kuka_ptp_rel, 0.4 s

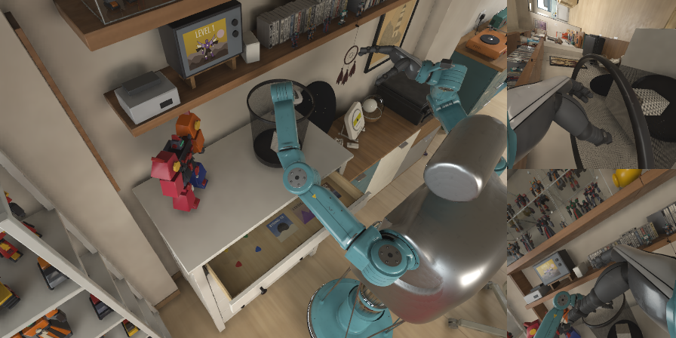R joints 87 39 -29 129 -129 80 -63, 415 -95 1621, 42 89 -17, 89 -37 25, 96, tips 15 -12 123, 21 106 124, 4 106 125. L joints 93 4 -52 43 -103 73 110, 650 22 1364, 55 3 -83, 4 100 6, 81, tips 16 0 124, 21 -96 125, 4 -95 125. Torso joints 501. Camera -15 675 2181, 49 -37 -79, -62 -79 -1

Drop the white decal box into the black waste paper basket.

L: PTP_REL {A1 1.46, A2 10.01, A3 3.77, A4 17.23, A5 -1.07, A6 -3.52, A7 9.32}
L: GRIP(92.8)
L: SET_thumb({thumb_x -1.0, thumb_y 0.6, thumb_z 0.0})
L: SET_middle({middle_x 0.0, middle_y -1.5, middle_z 0.0})
